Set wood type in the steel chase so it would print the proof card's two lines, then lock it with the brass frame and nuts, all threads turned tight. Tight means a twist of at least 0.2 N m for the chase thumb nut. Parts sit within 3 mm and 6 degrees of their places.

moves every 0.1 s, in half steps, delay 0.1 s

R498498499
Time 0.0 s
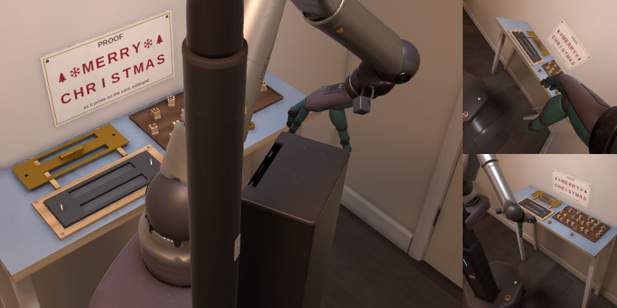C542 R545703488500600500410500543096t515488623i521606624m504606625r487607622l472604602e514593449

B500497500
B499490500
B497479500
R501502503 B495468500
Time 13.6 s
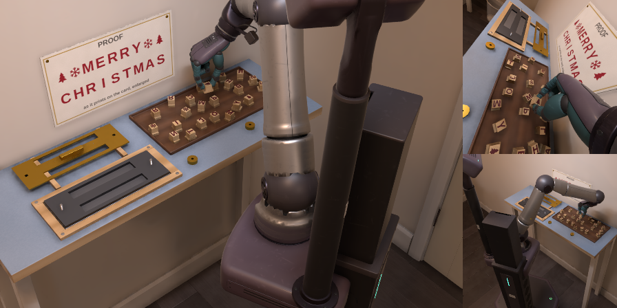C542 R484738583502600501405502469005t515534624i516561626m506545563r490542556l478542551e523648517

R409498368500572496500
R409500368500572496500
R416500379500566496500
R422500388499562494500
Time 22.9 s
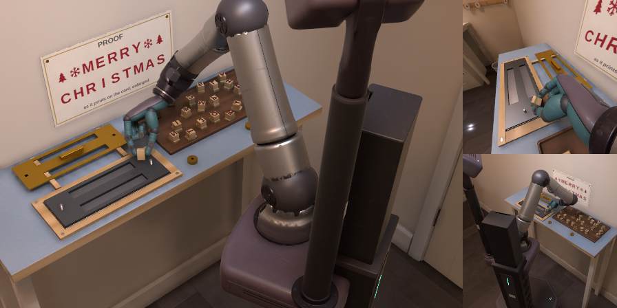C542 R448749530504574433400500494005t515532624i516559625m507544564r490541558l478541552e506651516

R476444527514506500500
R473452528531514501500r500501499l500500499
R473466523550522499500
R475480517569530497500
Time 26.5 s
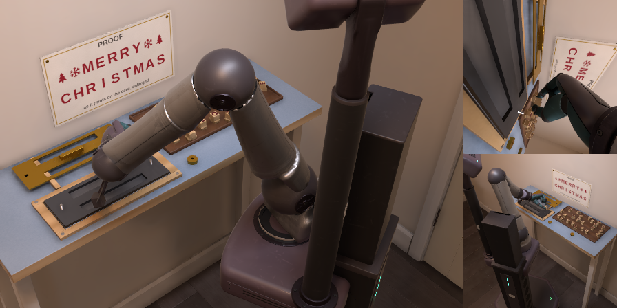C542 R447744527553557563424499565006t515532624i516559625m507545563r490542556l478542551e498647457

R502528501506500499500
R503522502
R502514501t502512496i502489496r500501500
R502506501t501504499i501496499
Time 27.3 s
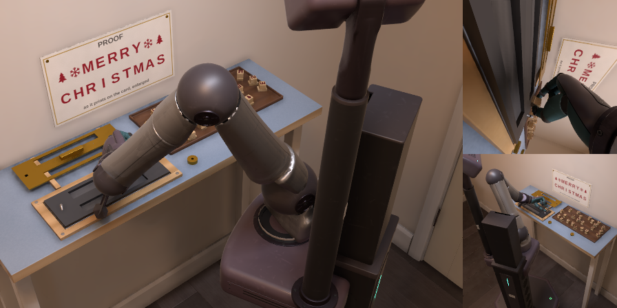C542 R447750527553553566423497564009t515530624i516561626m507545563r490542556l478542551e491651453

Rt500498500i499505500m500499504l500499503
Rm499499507r500499507l501498505
Rm499500504l500499503
Rm500501504r500500504l500500503
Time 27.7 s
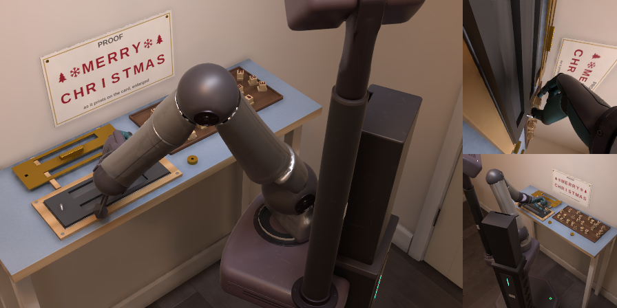C542 R447750527553553566423497564015t515526624i515568626m507544568r490541561l478540554e491651453

Ri500499500m500500502r500500502l500500503
Rm500500502r500500502l500500502
Rm500500502
R503494499m500500502l501500501
R503484499m500500502
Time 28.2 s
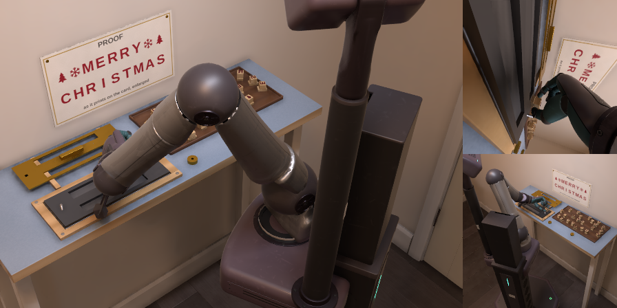C542 R447750527553553566423497564015t515526624i515568626m506544572r490540566l478540559e492651453

R503464502
R503448502499504502500
R502444504492518509500
R501452506485536516500
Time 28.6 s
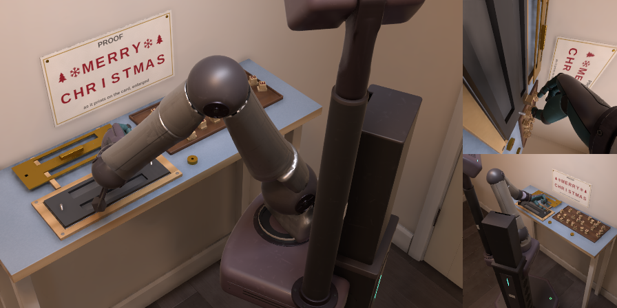C542 R447744527554554565424497565015t515526624i515568626m506544574r490540566l479540559e495648455

R501468510474558529500
R501480513471576538500
R503488514471586548500
R504492512477590554500
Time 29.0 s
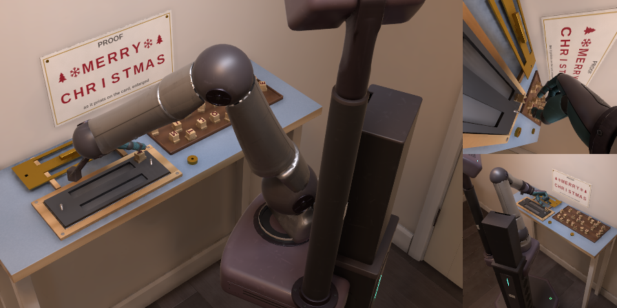C542 R447739527560572535452497588015t515526624i515567626m506544574r490540566l479540559e497646460

R508494510485592560500
R511494509492592561500
R513494506502592560500
R512496503510592559500
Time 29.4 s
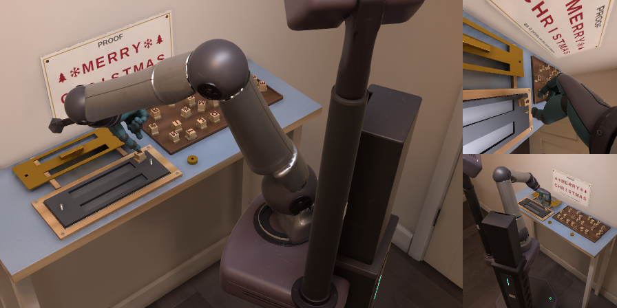C542 R447739527540592499506498600015t515526624i515567626m506544574r490540566l479540559e495646464

R513500501516586553500
R512504500519578548500
R509508501516558534500
R504510500513538520500
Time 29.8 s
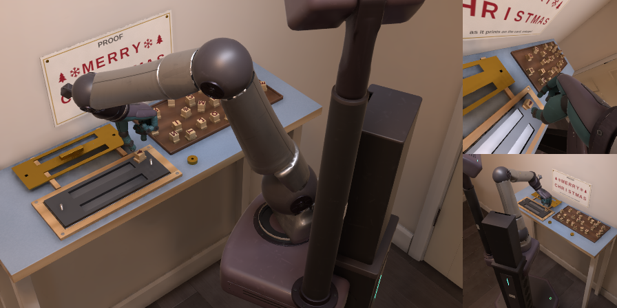C542 R447739527507600496554500584015t515526624i515567626m506544574r490540566l479540559e497646464

R504508500506518509500
hold
hold
hold
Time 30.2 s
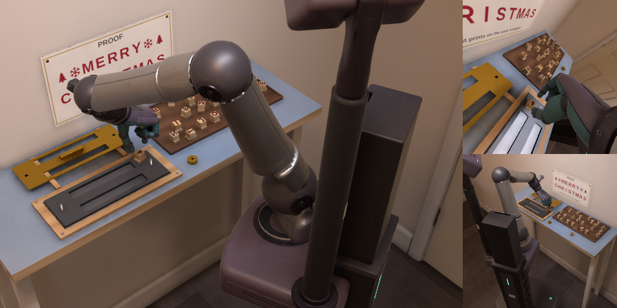C542 R447741527500600500564500577015t515526624i515567626m506544574r490540566l479540559e497646462

R504512500500500500500i500498499
R506524502502502501500t500501500i500499499
R506536502i500499500
R503536502
R503528502
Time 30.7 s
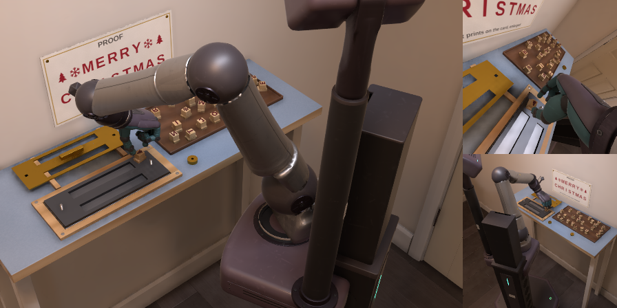C542 R448744527500600500565500576013t515527624i515566625m506544574r490540566l479540559e495647462

R504518500t500504500i501495500
hold
R503502499i500495500
Rt500503500i500495500
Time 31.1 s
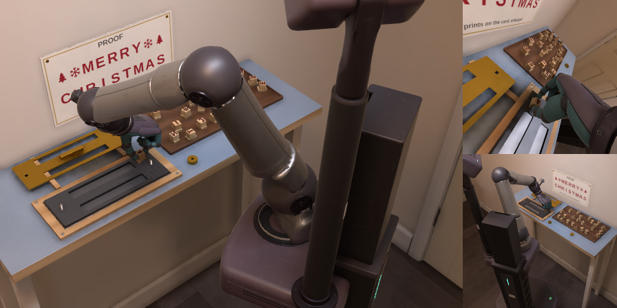C542 R448748528500600501565500576009t515530624i516563626m506544574r490540566l479540559e493648461

Rt500503500i500499500
Rt500504499i501495498
Rt501510497i502489496m500500497r500500497l500500498
Rt501514495i502484494
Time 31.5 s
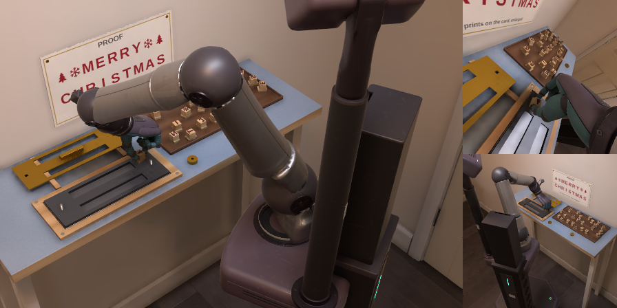C542 R448748527500600500565500576007t515531624i516561626m506544574r490540566l479540559e492648461

Ri502486495m500500497r500500497l501500497
Rt501515496i502485495m500500497r500500497
Rt501514496m500500497r500500497l501500498
Rm500500497r500500497l500500498
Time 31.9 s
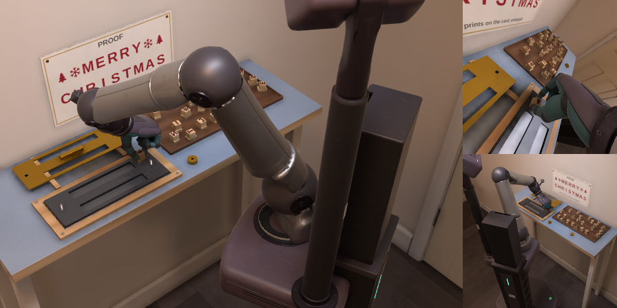C542 R448748527500600500565500576005t515532624i516560625m507544570r490540562l479540556e492648461

R502498501
R502492501t501515495m500500497r500500497l500500498
R502484501
R500464504m500500497r500501498l500501498
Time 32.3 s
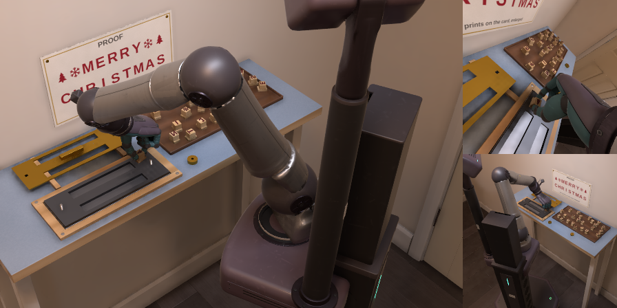C542 R448748527500600500565500576005t515532624i516559625m507544567r490540559l479540554e492648461

R496450509499494502500
R489448517499478502500m500501498r499501499l500501499
R480456523499456502500
R472472529497428501500
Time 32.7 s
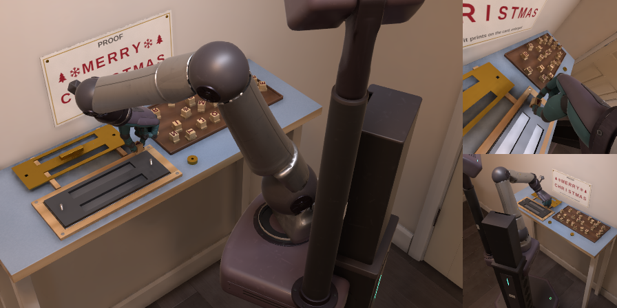C542 R447741529500600500561500579005t515532624i516560625m507545564r490541557l479541552e497646463

R467486533497408501500m500500499r500501499l500501499
R464496534497394501500
R464500534499390502500
R466500531499392502500r500502499
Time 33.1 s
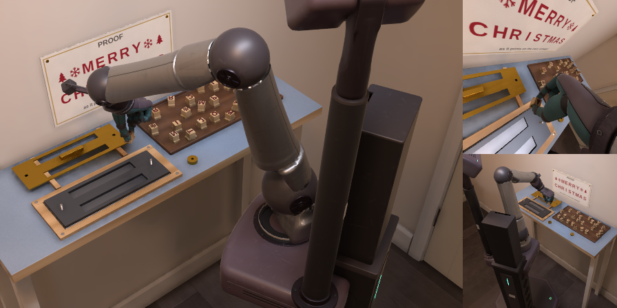C542 R441738534500600498517502598006t515532624i516560625m507545563r490542556l478542551e505642467

R471498527497396501500
R477498521497404501500
R484498514499414502500
R489498510499420502500
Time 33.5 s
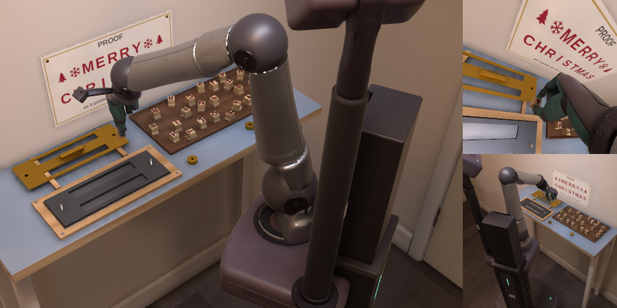C542 R435738538503600496456505590006t515532624i516560625m507545563r490543556l478542551e512640475

R493498503499424502500
R497498501500426500500
R499498497500426500500
R500498493500420500500
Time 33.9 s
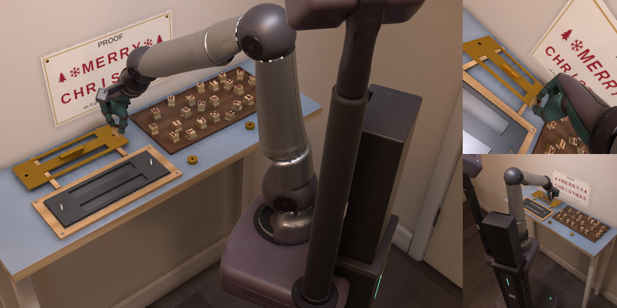C542 R434738539504600497421505561006t515532624i516560625m507545563r490543556l478542551e516639482

R502498489498414499500
R504498483498406499500
R506498480498398499500
R509498475500390500500
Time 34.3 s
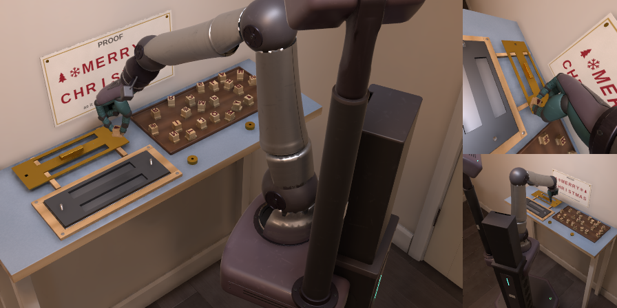C542 R434738538507600499401507516006t515532624i516560625m507545563r490543556l478542551e516640489

R513498473501388498500
R517500470501386498500
R518500469501386498500
R521500468499386497500
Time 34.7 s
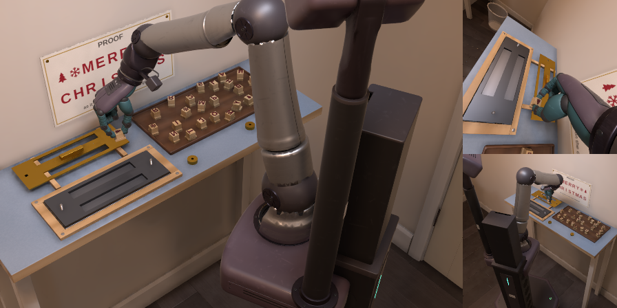C542 R435738533506600504412508453006t515532624i516560625m507545563r490543556l478542551e513642497

R521500468502388497500
R521500468502388497500
R519500467504388498500e463518521
R517502470503388499500e461518516
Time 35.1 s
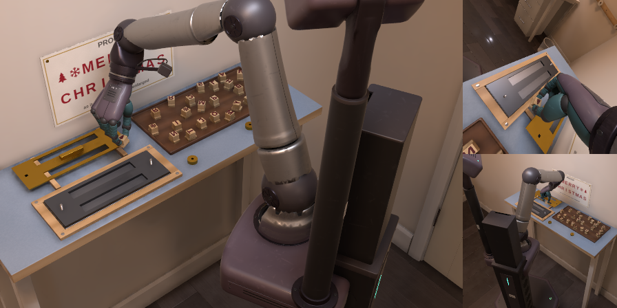C542 R438738528503600509461509408006t515532624i516560625m507545563r490543556l478542551e508645504

R516504472503388499500
R513510475503392499500
R511520479503400499500
R508524484503416499500
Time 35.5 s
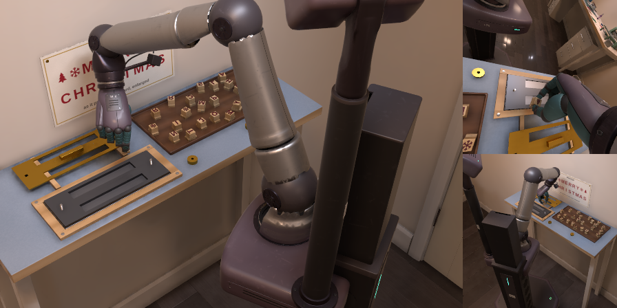C542 R440739523496599511527511404005t515532624i516560625m507545563r490543556l478542551e502648506

R508522488503442499500
R506514494500466500500
hold
hold
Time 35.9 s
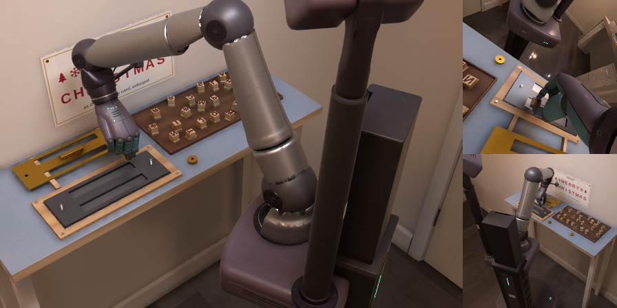C542 R441742521492599510562512423005t515532624i516560625m507545563r490543556l478542551e499650507

hold
R501508498499502497500
R499518497500504496500
R501526498
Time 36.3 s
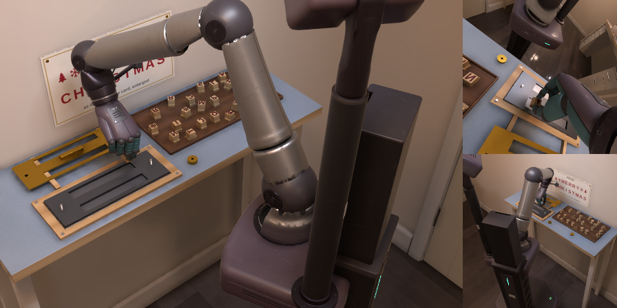C542 R441743521492599509564512424005t515532624i516560625m507545563r490543556l478542551e498650507

R503526499
R504520500
R504516500
R504510500498500499500
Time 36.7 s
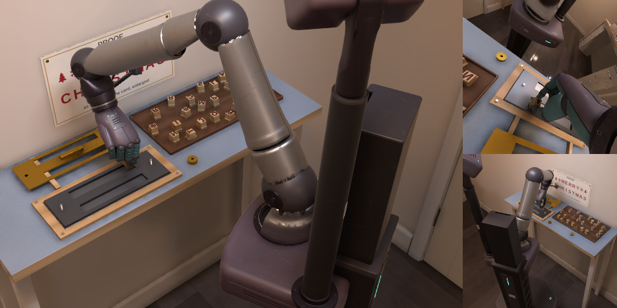C542 R441747520494599509563511423005t515532624i516560625m507545563r490543556l478542551e496651508

R504506500495500497500
R502504501490500494500
R500504504488500490500
R498506506488500490500
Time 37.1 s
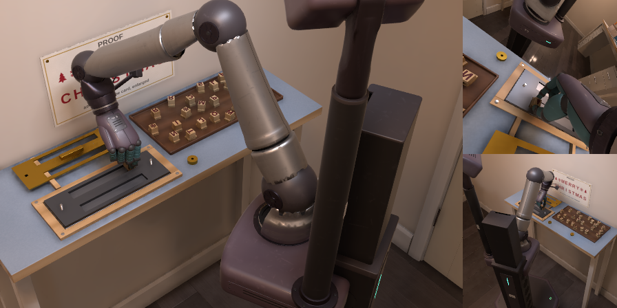C542 R442749520496600507563508423005t515532624i516560625m507545563r490543556l478542551e495653510

R497506505489500491500
hold
hold
R503500499
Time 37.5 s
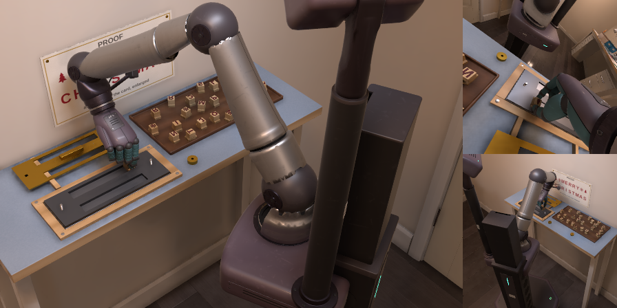C542 R441750521502600500563499423005t515532624i516560625m507545563r490543556l478542551e492656513

hold
hold
Rt502511497i502489496
Rt501504499i501496499
Rt500499500i500501500
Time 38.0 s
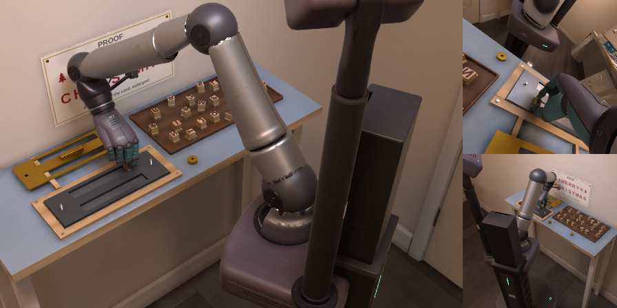C542 R441750521502600500563499423006t515532624i516560625m507545563r490543556l478542551e492656513

Rt500497500i500503500
Rt500496500i499504500
hold
Rt500499500i500503500m500499503r500498502l500499502
Ri500502500m500499504r500499504l500499503
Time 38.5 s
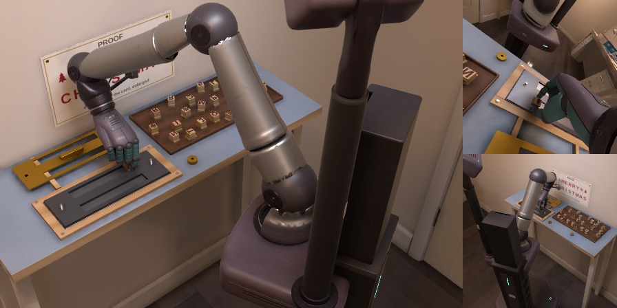C542 R441750521502600500563499423012t515528624i515564626m507545563r490543556l478542551e492656513

Rm500499508r500498507l501498506
Rl500499504
R502498501t500499500m499500504r500500504l500500503
R502492501m499500502r500500502l500500502
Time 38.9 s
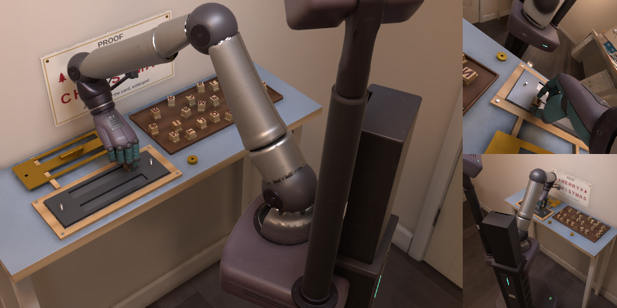C542 R441750521502600500563499423012t515528624i515566626m507544570r490541562l478540556e492656513

R502484501498502499500m500500502r500500502
R506464506500506500500m500500502
R512448515500514500500m500500502r500500502l501500501
R528442542502532501500m500500502r500499501
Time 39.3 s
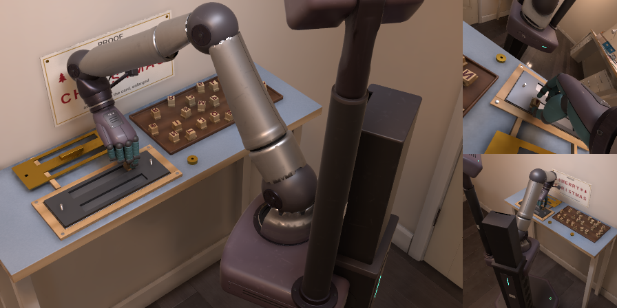C542 R442748521502600499563498422013t515527624i515566626m506543572r490541565l478540558e492656513

R546450570499554502500r500499501
R563468598499574502500l500499501
R573484611499586502500
R576494618502590501500
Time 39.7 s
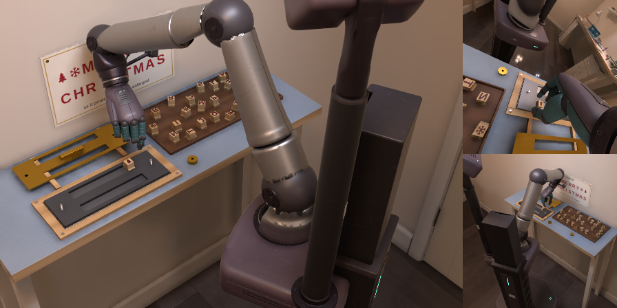C542 R448739531501600499539499408013t515527624i515566626m506543574r490540566l479540559e500652514

R574498621502592501500e544496521
R571502622502592501500
R569508623502590501500
R566518616503584499500
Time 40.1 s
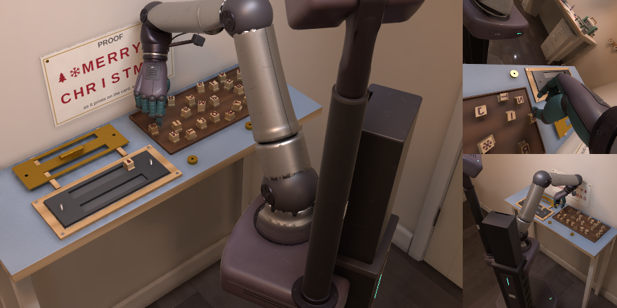C542 R460739552500600499485499401013t515527624i515566626m506543574r490540566l479539560e509651518

R559526604503576499500
R544524576503556499500
R529516547502536501500
R513508520
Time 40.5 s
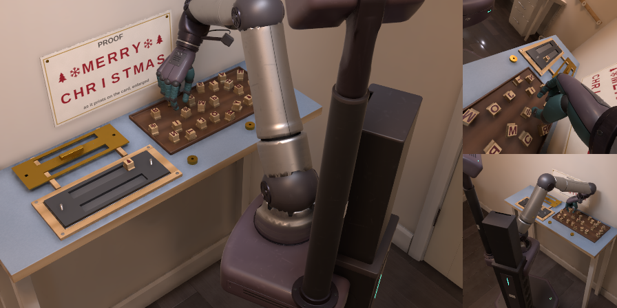C542 R470742571500600500442500418013t515527624i515566626m506543574r490540566l479539560e514653523

R506504506502506501500
hold
R501498498
hold
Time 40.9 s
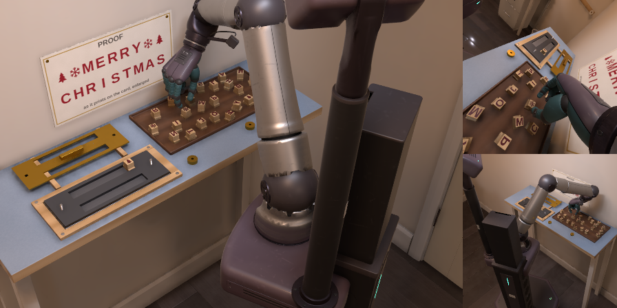C542 R472744574500600500436500423013t515527624i515566626m506543574r490540566l479539560e515653524

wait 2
R500498496
hold
R500498496
hold
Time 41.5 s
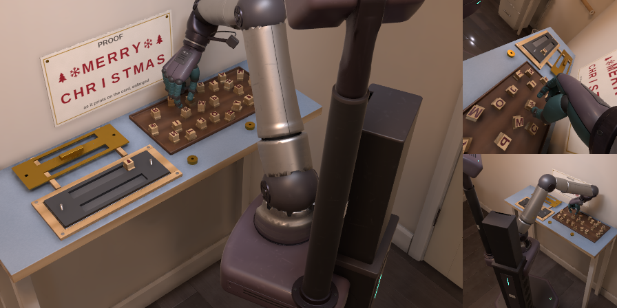C542 R472744574500600500437500423013t515527624i515566626m506543574r490540566l479539560e515653524

hold
R501510498
R501524498498502499500
R503534499
R503534499
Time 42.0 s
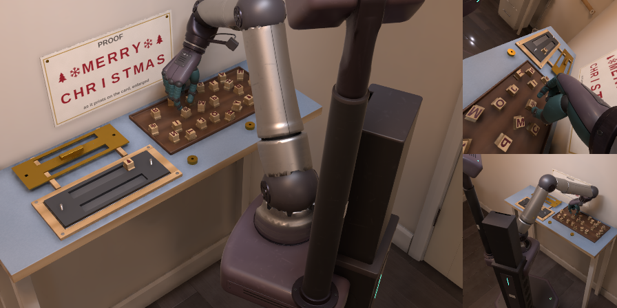C542 R472746574500600500436500423013t515527624i515566626m506543574r490540566l479539560e515654525

R503526499
R501518498t500504500i500494500
hold
Ri501494500
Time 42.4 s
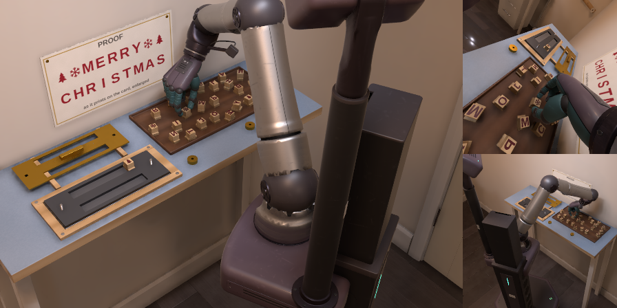C542 R472751574501600499436500423010t515529624i515564626m506543574r490540566l479539560e514655527

Rt500503501i501494500
Rt500502500i501496499
Rt501508498i501491497m500500498r500500498l500500498
Rt501515495i502487495m500500497r500500497l501500497
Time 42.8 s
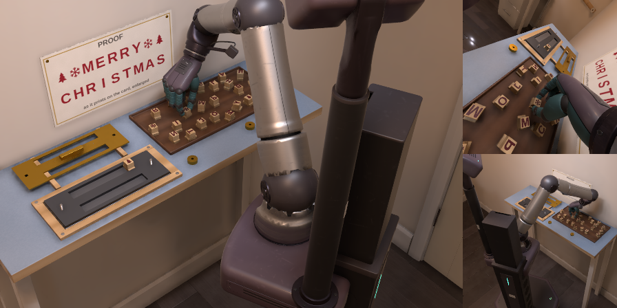C542 R472751574500600500436500423007t515530625i516560626m506543574r490540566l479539560e514655527

Rt501516495i502486495m500500497r500500497
Rt502517495i503484495m500500497r500500497l501501497
Ri503484494m500500497r500500497
Rt502516495m500500497r500500497l500500498
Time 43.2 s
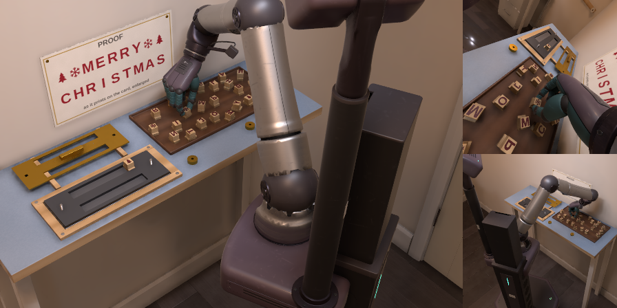C542 R472751574500600500436500423005t515532624i517559626m507544570r490540562l479540556e514655527

Rm500500497r500500497l500500498
hold
R501494498m500500497r500501497l500501498
R501484498
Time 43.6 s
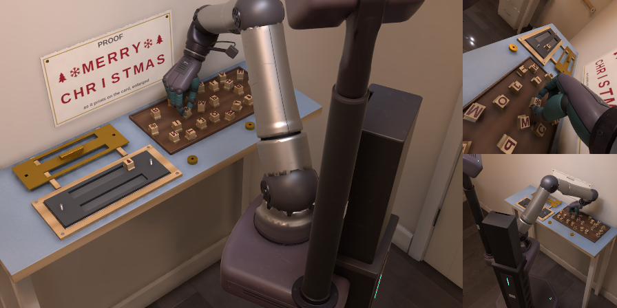C542 R472751574500600500436500423005t515531624i517559626m507544567r491540559l479540553e514655527

R500464496500502500500m500500497l500501498
R497444491500506500500m500501498r499501499
R485436471503522499500
R469440449504544498500
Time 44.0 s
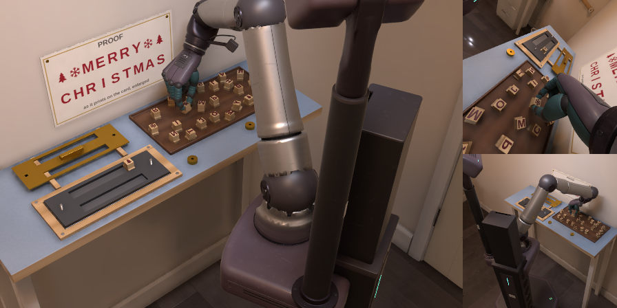C542 R471744573501600500434500425005t515531624i517559626m507544564r490541557l478541551e515654525

R451458421503568495500t503516495m500501499r500502499l500501500
R439476402503588495500
R431490389503598495500
R430496386503602495500
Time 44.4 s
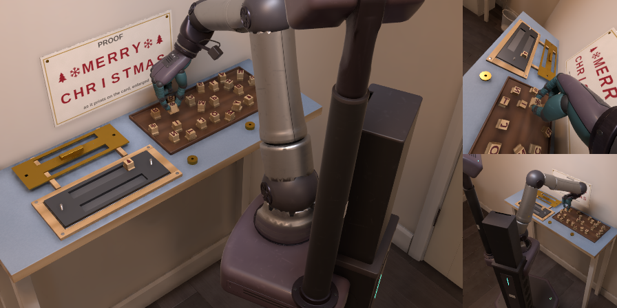C542 R463738560504600501410504457006t516531624i517559626m507545563r490543556l478542551e517645508

R438498393502594494500
R443498404500586496500
R449498417500576496500
R455500429499566497500
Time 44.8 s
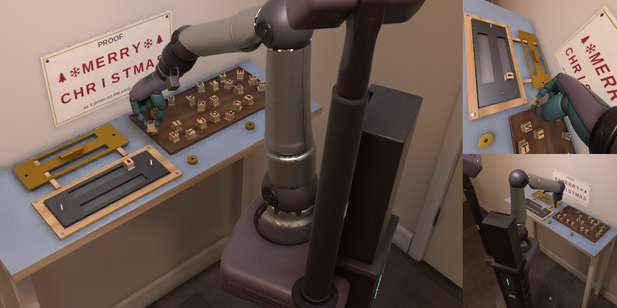C542 R452738542508600499401508511006t516531624i517559626m507546563r490543556l478542551e524638487

R459502438499558497500
R463502443499554497500
R465504444499552497500
R465508444498552499500
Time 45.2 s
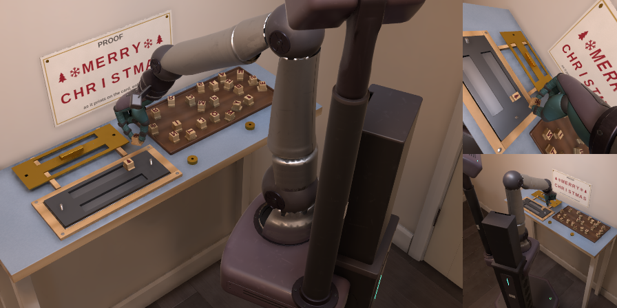C542 R445738530510599496411511544006t516531624i517559626m507546563r490543556l478542551e527638480

R465514447498552499500
R465518447498552499500
R472518458498544499500e469502497
R479514470498532499500t503517495i501485495
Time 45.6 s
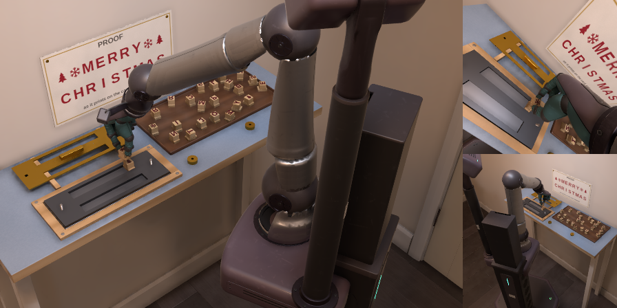C542 R439741521509599492428512569006t516531624i517559626m507546563r490543556l478542551e525638480

R489508484500518500500
hold
hold
hold
